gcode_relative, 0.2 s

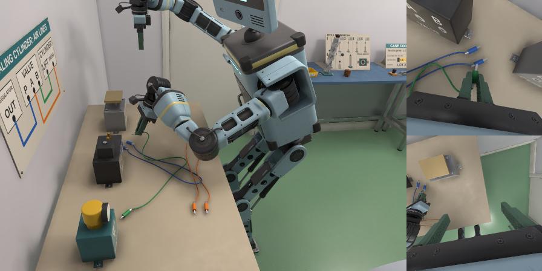R 550 -190 340, 0 -1 -100, 0 -100 1, 110. L 574 103 63, 41 10 -91, 25 -97 0, 11. Base. Camera 523 1106 715, -18 -81 -56, -98 17 6

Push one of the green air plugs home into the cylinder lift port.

T2 G91 G1 X-1.3 Y-53.9 Z-1.9 A0.1 B0.0 C-5.3 S0.0
